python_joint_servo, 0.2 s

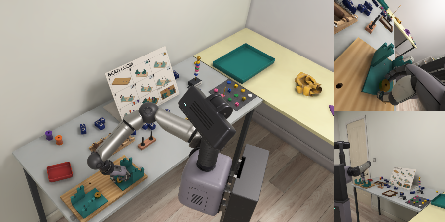R joints 104 9 51 82 -54 -92 -160, 419 -42 841, 0 0 -100, -78 -62 1, 33, tips 13 16 104, 20 62 106, 6 62 105, -8 34 55. Torso joints 741. Base. Camera -48 847 2210, 22 -70 -68, -93 -35 7
arm.servo_j([1.821, 0.158, 0.893, 1.439, -0.939, -1.608, -2.799])
arm.gripper.move(0.033)
arm.move_thumb(0.013, 0.016, 0.104)
arm.move_index(0.020, 0.062, 0.106)
arm.move_middle(0.006, 0.062, 0.105)
arm.move_ring(-0.008, 0.034, 0.055)
torso.move(0.741)
base.move(0.000, 0.000, 0.000)

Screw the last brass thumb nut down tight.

arm.servo_j([1.820, 0.157, 0.892, 1.434, -0.937, -1.609, -2.799])
arm.gripper.move(0.031)
arm.move_thumb(0.013, 0.018, 0.104)
arm.move_index(0.020, 0.059, 0.106)
arm.move_middle(0.005, 0.060, 0.105)
